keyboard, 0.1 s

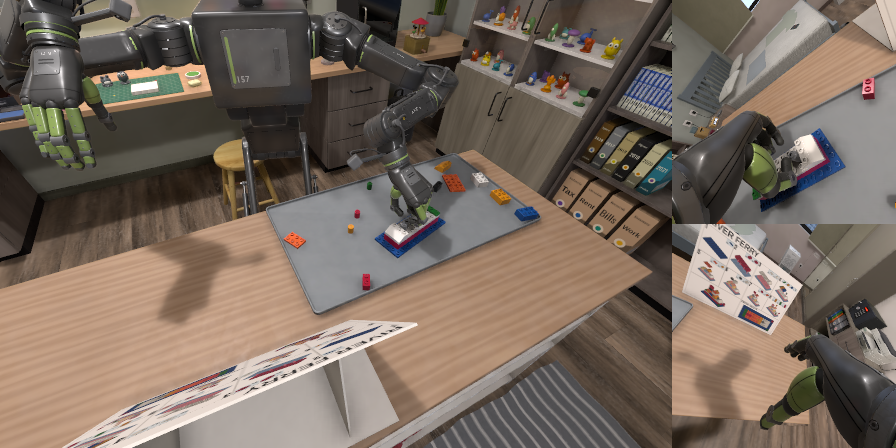R -397 275 463, 0 100 0, 17 0 -99, 96, tips 15 -12 123, 21 106 124, 4 106 125, -13 107 122, -28 104 102. L 179 520 532, 9 100 1, -64 5 77, 11, tips 18 -29 106, 17 -66 108, 7 -44 73, -10 -40 64, -21 -39 57. Base. Camera 1390, 1 71 70, 100 -1 0

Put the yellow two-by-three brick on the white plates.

L> ring 0 0 1 little 0 0 1
